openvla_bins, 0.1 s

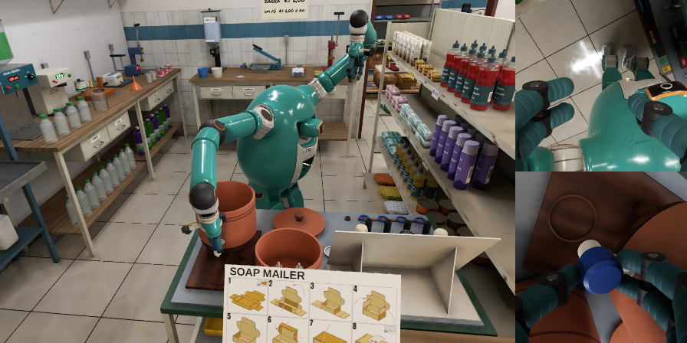R -128 224 1067, 7 68 73, -38 -66 64, 27, tips 0 -24 146, 12 21 147, -12 19 147. L 423 -416 1502, 4 88 47, -60 40 -70, 43, tips 0 31 145, 12 -30 146, -12 -30 146. Base. Camera 1666, -4 -88 -47

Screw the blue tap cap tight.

128 127 126 126 105 103 62 128 127 128 128 129 128 128 129 128 128 128 128 128 128 128 88 128 128 128 128 128 128 128 128 128 128 128 128
